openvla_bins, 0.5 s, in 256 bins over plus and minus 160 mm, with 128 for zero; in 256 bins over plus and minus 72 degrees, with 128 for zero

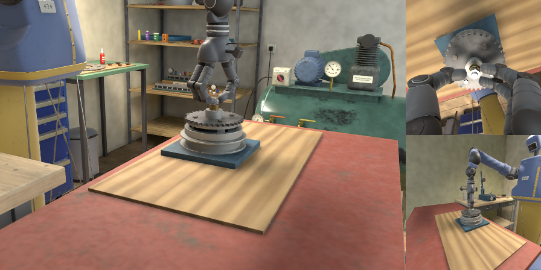R 34 -90 1078, -3 96 29, -76 17 -63, 24, tips 0 -24 158, 15 22 160, -15 22 160. Camera 374, 3 -96 -29

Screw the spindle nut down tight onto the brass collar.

128 129 128 128 132 129 27 128 132 128 128 124 128 128 124 128
